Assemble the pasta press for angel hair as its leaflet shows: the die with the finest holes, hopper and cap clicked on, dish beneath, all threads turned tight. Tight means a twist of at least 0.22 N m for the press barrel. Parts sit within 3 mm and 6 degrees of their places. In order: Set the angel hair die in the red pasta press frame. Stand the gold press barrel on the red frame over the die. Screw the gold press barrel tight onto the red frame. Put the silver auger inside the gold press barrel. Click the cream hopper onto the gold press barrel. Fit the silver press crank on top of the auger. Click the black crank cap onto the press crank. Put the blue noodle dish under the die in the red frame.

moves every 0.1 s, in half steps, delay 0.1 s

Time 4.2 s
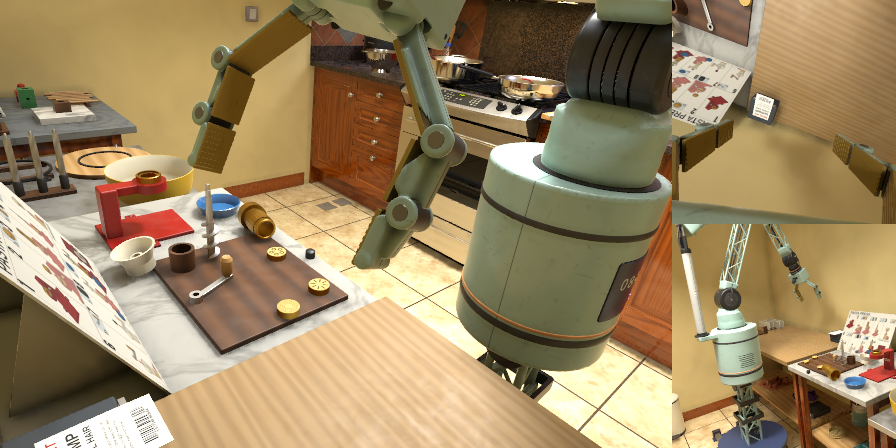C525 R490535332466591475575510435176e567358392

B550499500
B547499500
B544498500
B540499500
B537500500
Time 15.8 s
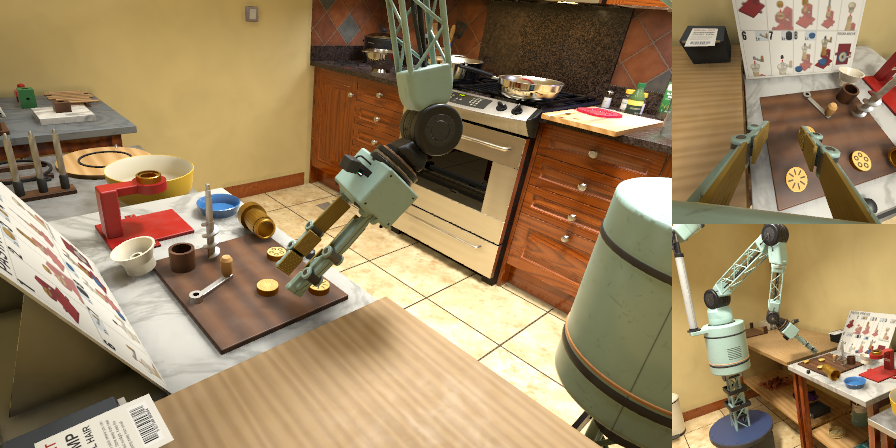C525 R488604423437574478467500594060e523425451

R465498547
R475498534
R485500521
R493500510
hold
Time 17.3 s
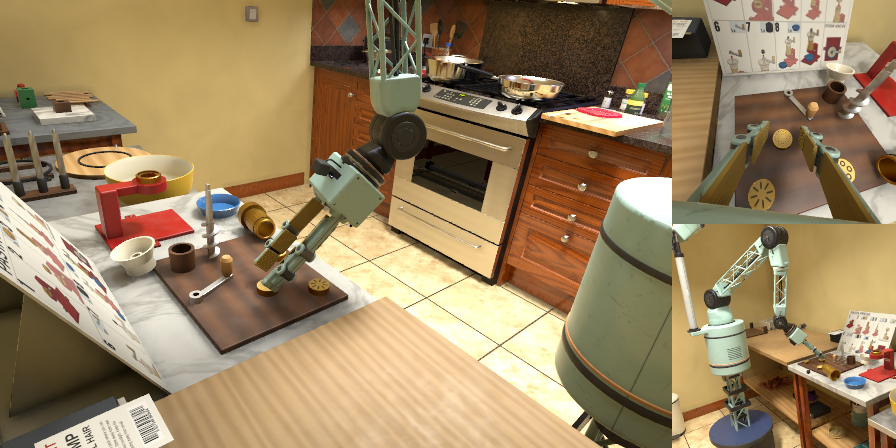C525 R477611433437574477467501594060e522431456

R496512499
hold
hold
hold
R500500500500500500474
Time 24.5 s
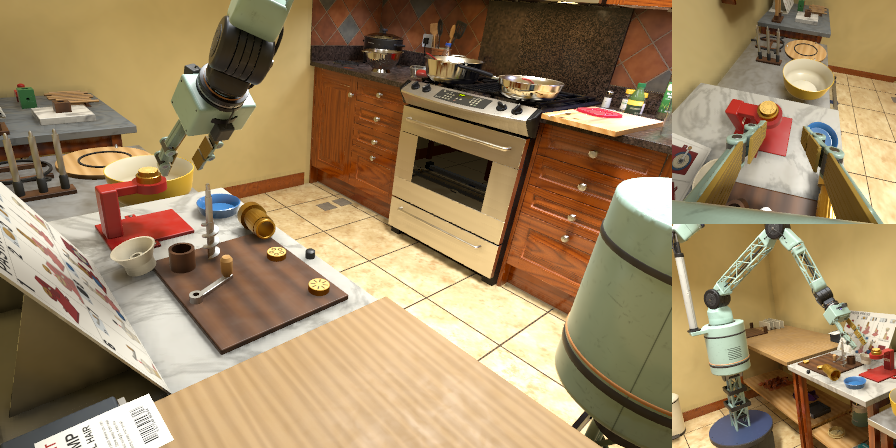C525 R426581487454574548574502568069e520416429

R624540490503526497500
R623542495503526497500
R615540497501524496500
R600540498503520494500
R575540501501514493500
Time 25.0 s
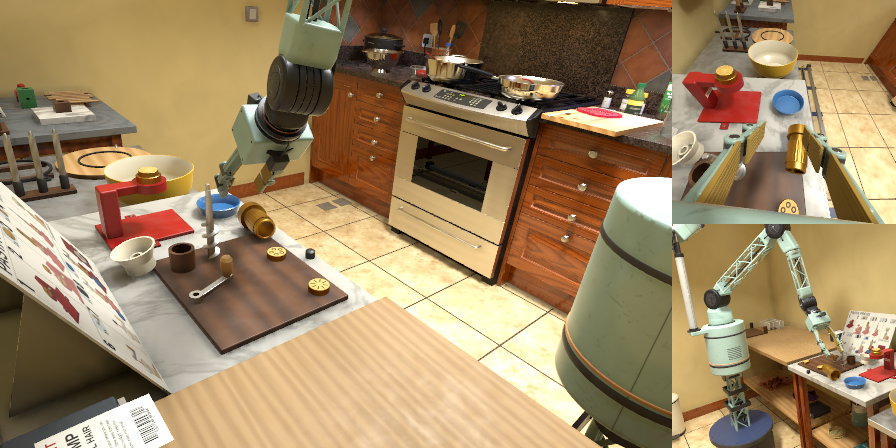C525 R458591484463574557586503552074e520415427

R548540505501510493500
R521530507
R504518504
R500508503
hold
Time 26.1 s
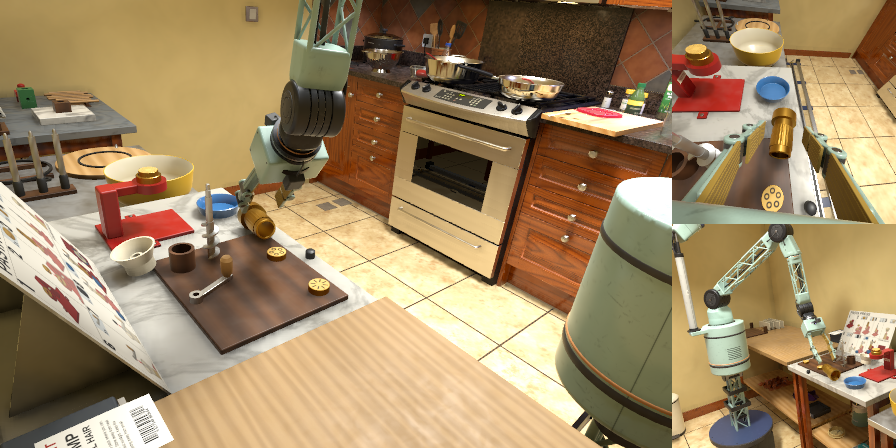C525 R466599485469574559588500547074e516421428

R490544516
R490546516
R492540514499500501494
R497528509
R497514506
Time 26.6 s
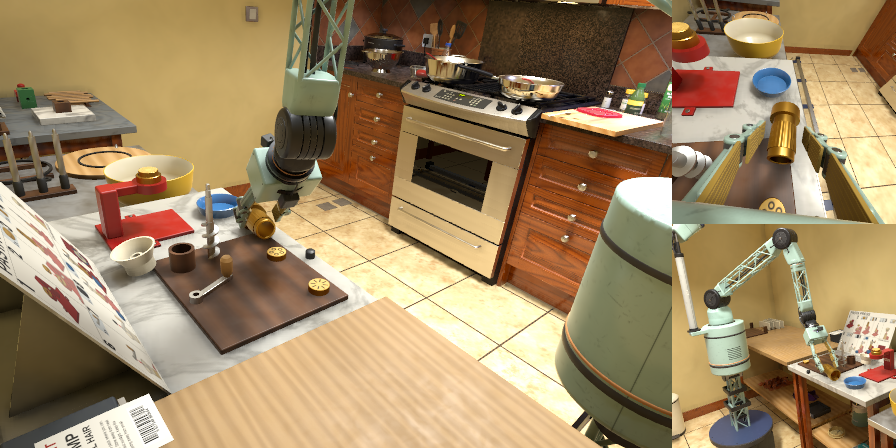C525 R464611489470575559589500546074e511432432

R499506501
hold
hold
R500500500500500500470
hold
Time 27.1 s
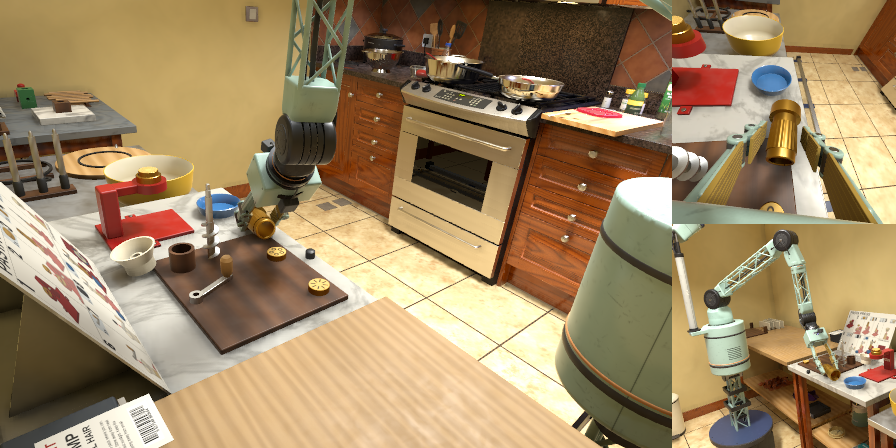C525 R464613490469575559589500546068e510434433

hold
hold
hold
hold
R501490499
R500474500500502500500
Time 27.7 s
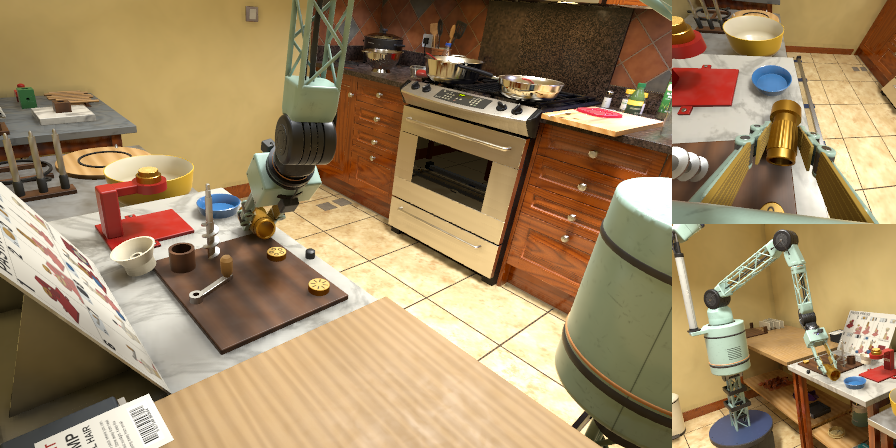C525 R464613490469575559589500546051e510434434

R492442500499508507500
R483420500494514514500
R475410497488528527500
R465418499482540538500
R460430500479546541500
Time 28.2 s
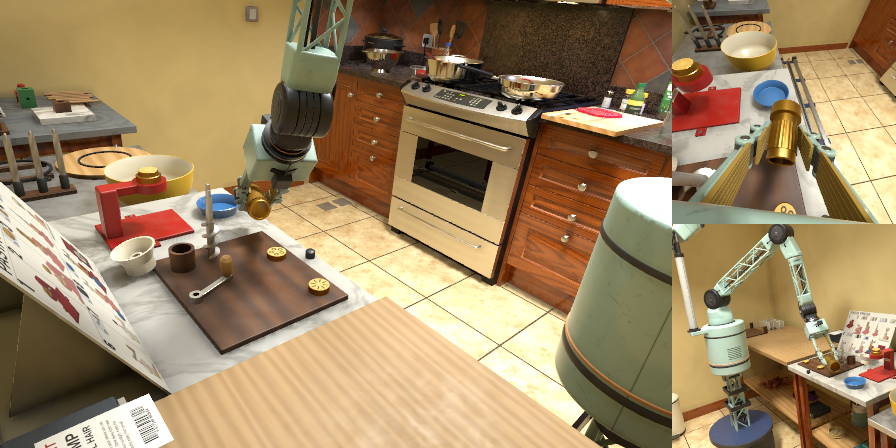C525 R461599490468575558593513534051e517422431

R459440502478546543500
R460444500478544543500
R460448500478544543500
R462452499476544541500
R463454500475546543500
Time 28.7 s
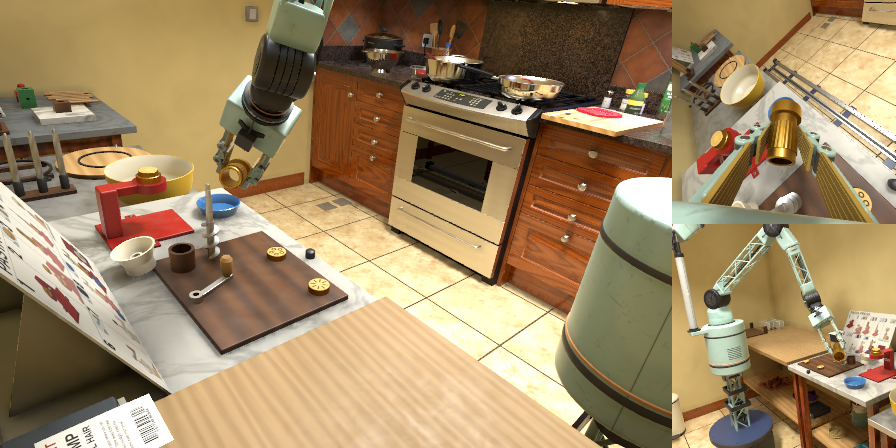C525 R450583490465575557585551485051e523412428

R462454502474544541500
R460456500474544541500
R459458499472544540500
R459462499472544540500
R455464500472544540500
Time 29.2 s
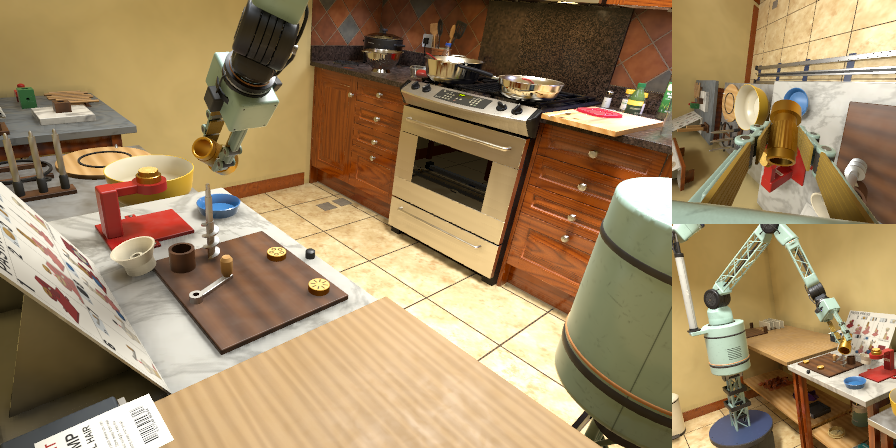C525 R439573491461575554543566439051e527407428

R452468500472542540500
R446474501471544538500
R445478502469544540500
R442486499468542539500
R439490499468542539500
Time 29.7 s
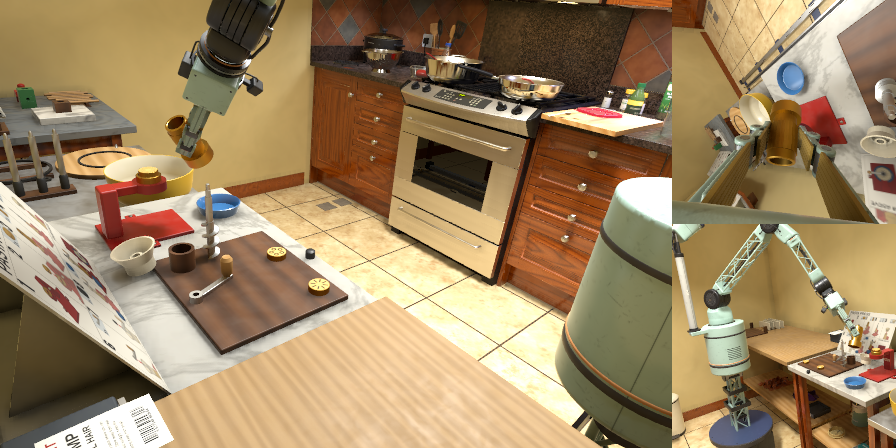C525 R424566492456575550486549414051e527407428

R432494501466542537500
R429498501468540536500
R438502501472534531500
R451508502479526524500
R469506500487516516500
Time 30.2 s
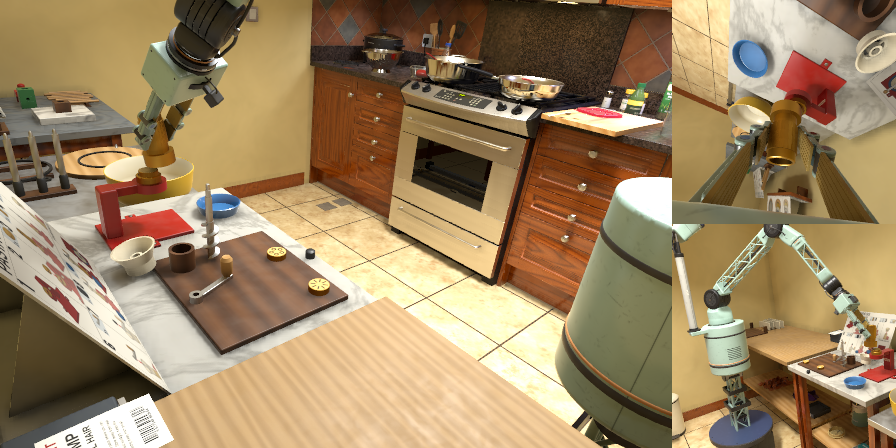C525 R407567492451575545442511420051e522415430

R487506499494508509500
R499500499499502504500
R501496499
hold
hold
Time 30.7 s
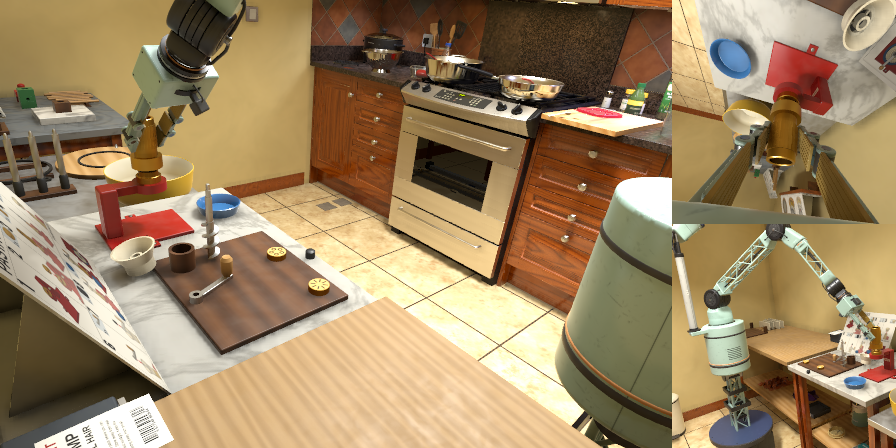C525 R403569493449574544435501424051e519418431

R501496499501500501500
hold
hold
hold
R500498500
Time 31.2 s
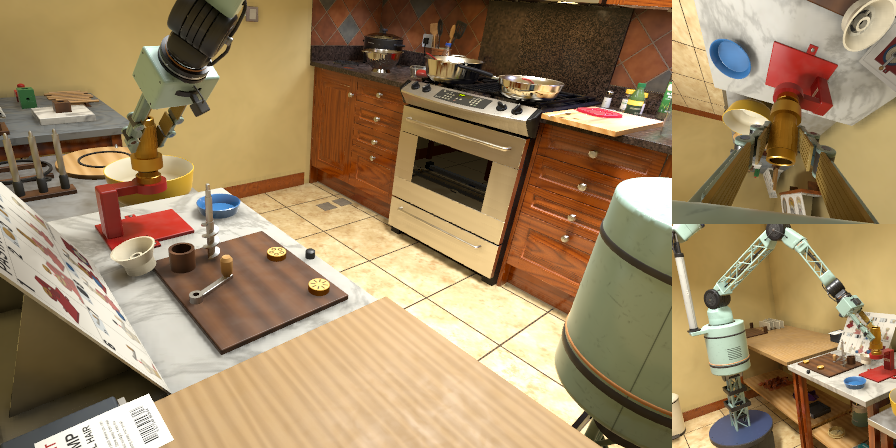C525 R403570493449574545435501424051e519418431

R500504500
R501512499
R500516497
R500514497
R501510499
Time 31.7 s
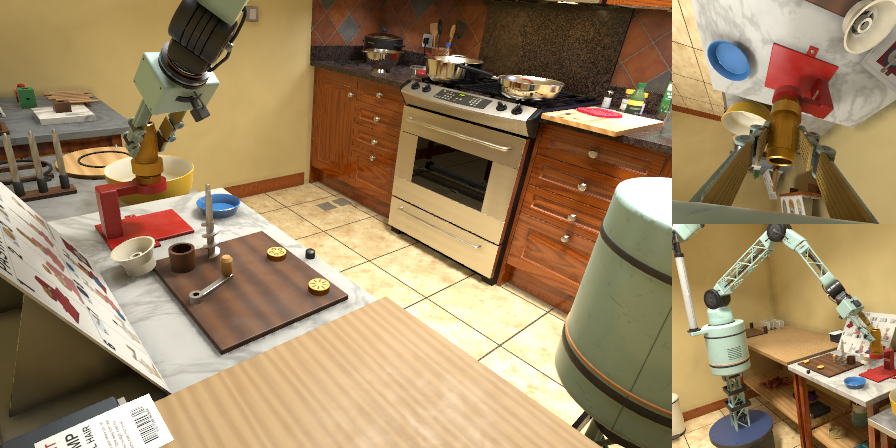C525 R402573493449573545435501424051e518420431

R503504500
R500500500
R500502500
hold
hold
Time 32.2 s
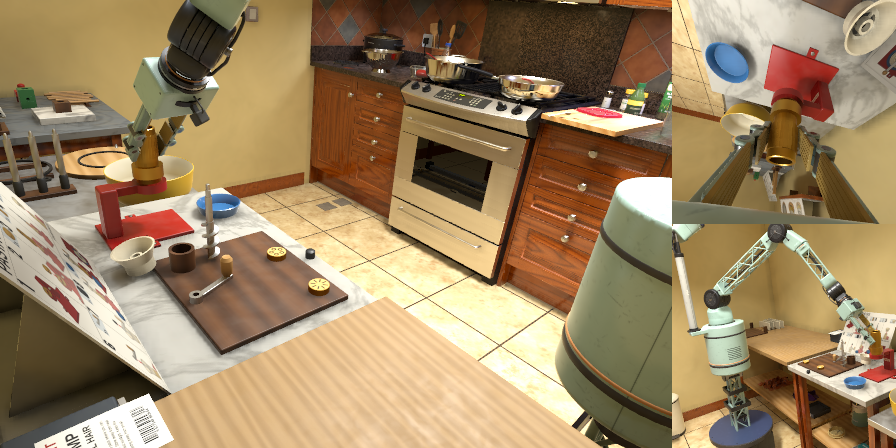C525 R402574493450574544434501424051e517421431

hold
hold
R501496499503500503500
R501496499503500503500
hold
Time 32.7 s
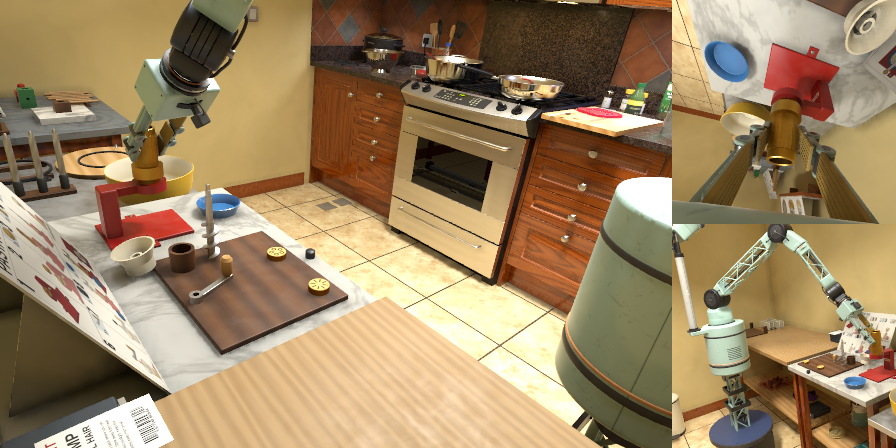C525 R403575492448572545435500424051e517422431

hold
R500500500501498501528
hold
R500500500499500499500
hold
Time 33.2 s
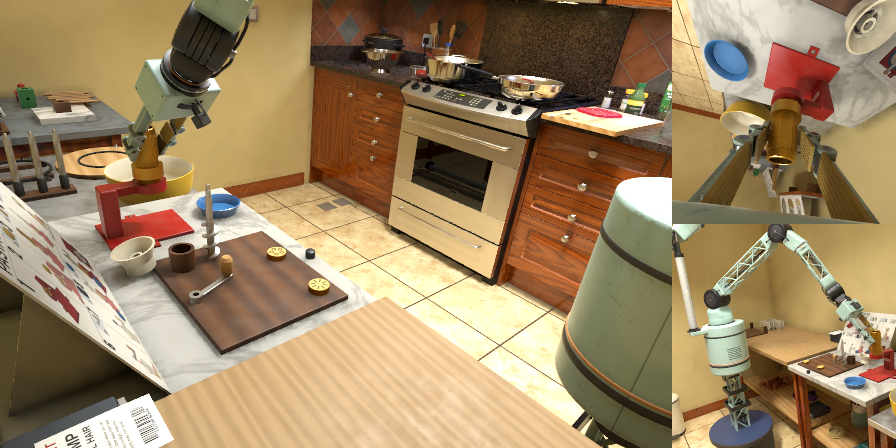C525 R402574493448572545435501424061e517421431

hold
hold
hold
hold
R499502501496492499500
R496502501491484494500
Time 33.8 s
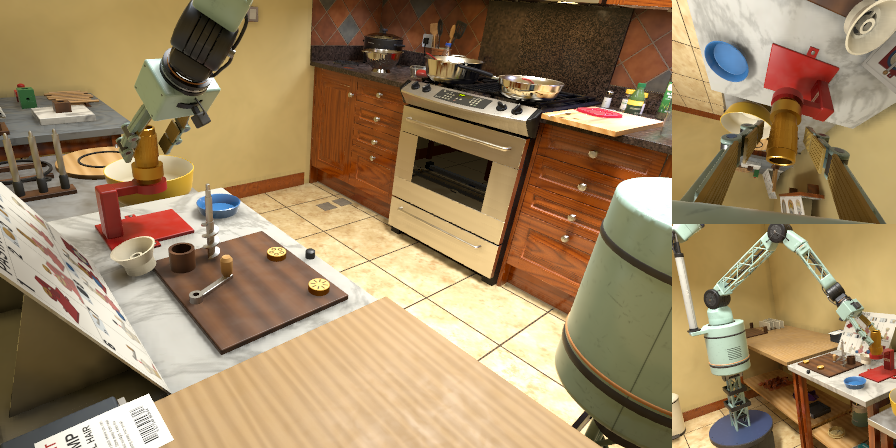C525 R403575492448573545435501424080e517421431

R497498503489476494500
R496496501487470493500
R500496503487470493500
R496496501487470493500
R494494500487464490500
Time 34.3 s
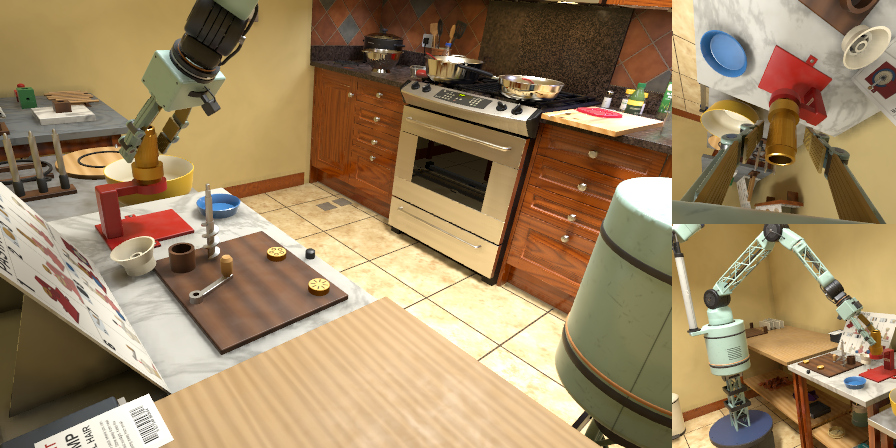C525 R402574493445579527452497412080e521420440

R494494503487456487500
R493492504488448480500
R494492503491444475500
R499494504497442472500
R499496504501444470500
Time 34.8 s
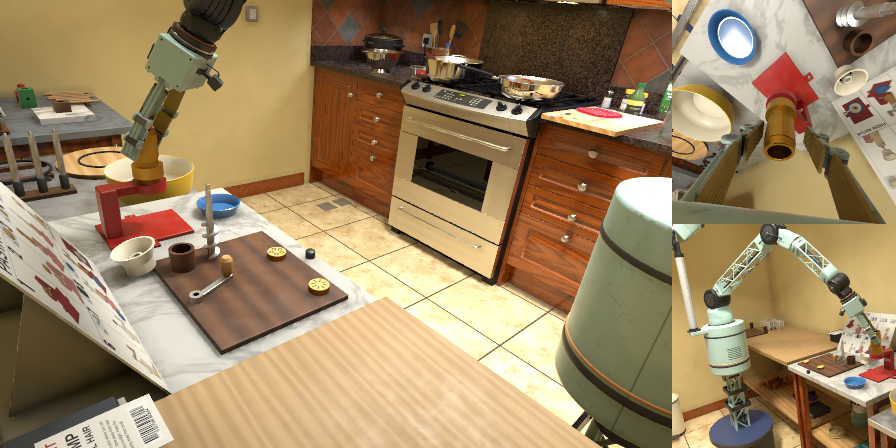C525 R400572493453588499492494401080e523425452

R497496503508446466500
R497496503515450464500
R499498504519460466500
R500498506519470469492
R497498503517480477500
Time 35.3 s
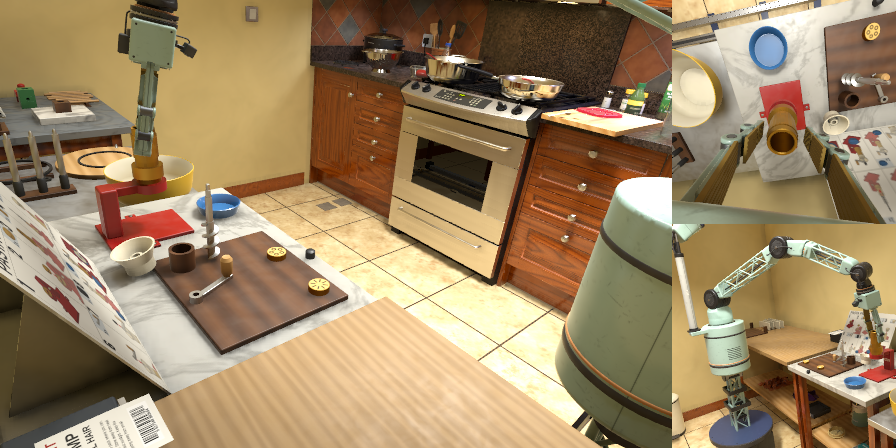C525 R400571494486599492537497407080e512446453

R497498503513488484485
hold
R500502500503498497474
R501502499501500499500
hold
